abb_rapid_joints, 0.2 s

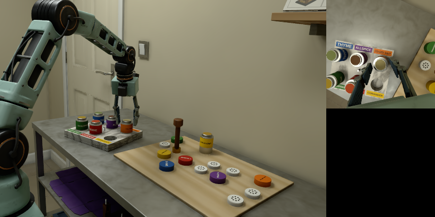R joints -24 28 2 86 4 54 -19, 557 269 88, 16 14 -98, 68 -74 0, 61. Torso joints 235. Base. Camera -78 -723 450, 62 74 -25, 77 -63 5
MoveAbsJ [-24.2,28.1,1.6,85.7,3.5,54.5,-18.8], vmax, fine, tool0;
g_MoveTo 61.3;
Set_torso [235.4];
Set_base [0.0,0.0,0.0];

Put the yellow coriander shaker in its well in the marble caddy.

MoveAbsJ [-23.6,26.8,1.5,83.1,3.5,58.4,-18.7], vmax, fine, tool0;
